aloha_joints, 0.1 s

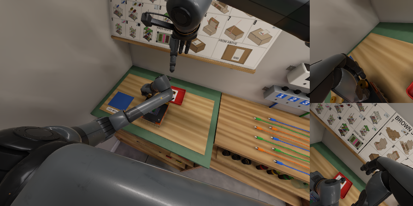R joints 96 44 -62 101 -111 94 -106, 503 49 454, 0 0 -100, 100 0 0, 96, tips 17 -13 122, 29 106 123, 6 107 125, -18 107 121. L joints 25 17 -39 86 -7 -107 107, 564 187 103, 0 -1 -100, -32 -95 0, 23, tips 17 -26 124, 25 -67 125, 6 -65 124, -13 -40 67. Torso joints 769. Base. Head 16 56. Camera 118 19 711, 54 15 -83, 28 -96 0
[0.429, 0.290, -0.676, 1.499, -0.117, -1.865, 1.875, 0.24, 0.017, -0.026, 0.124, 0.025, -0.067, 0.125, 0.006, -0.065, 0.124, -0.013, -0.040, 0.067, 1.670, 0.763, -1.076, 1.756, -1.936, 1.635, -1.842, 1.00, 0.017, -0.013, 0.122, 0.029, 0.106, 0.123, 0.006, 0.107, 0.125, -0.018, 0.107, 0.121, 0.769, 0.000, 0.000, 0.000, 0.279, 0.977]

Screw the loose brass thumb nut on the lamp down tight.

[0.420, 0.304, -0.679, 1.514, -0.116, -1.851, 1.856, 0.21, 0.017, -0.029, 0.122, 0.026, -0.065, 0.125, 0.006, -0.064, 0.124, -0.013, -0.040, 0.066, 1.671, 0.761, -1.077, 1.755, -1.937, 1.635, -1.841, 1.00, 0.017, -0.013, 0.122, 0.029, 0.106, 0.124, 0.006, 0.107, 0.125, -0.018, 0.107, 0.121, 0.769, 0.000, 0.000, 0.000, 0.280, 0.977]
